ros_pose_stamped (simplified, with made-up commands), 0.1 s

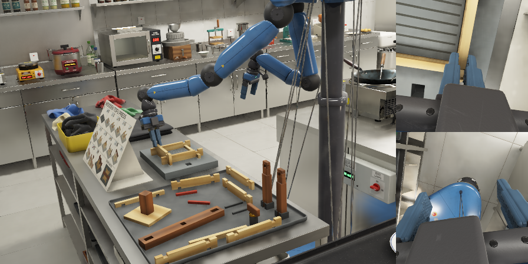R 324 -302 161, 24 -8 -97, -32 -95 0, 94. L 608 303 84, -26 27 -93, 72 69 0, 11. Base. Camera -175 1967 719, 32 -90 -31, -95 -31 -7
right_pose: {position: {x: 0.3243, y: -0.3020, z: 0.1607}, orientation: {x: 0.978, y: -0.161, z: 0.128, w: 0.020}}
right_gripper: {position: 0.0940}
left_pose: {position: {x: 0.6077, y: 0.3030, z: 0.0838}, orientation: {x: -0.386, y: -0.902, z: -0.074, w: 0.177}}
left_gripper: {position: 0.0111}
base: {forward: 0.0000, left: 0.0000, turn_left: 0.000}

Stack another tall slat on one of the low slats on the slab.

right_pose: {position: {x: 0.3247, y: -0.3018, z: 0.1604}, orientation: {x: 0.978, y: -0.161, z: 0.127, w: 0.021}}
left_pose: {position: {x: 0.6077, y: 0.3030, z: 0.0815}, orientation: {x: -0.386, y: -0.903, z: -0.072, w: 0.175}}
left_gripper: {position: 0.0000}
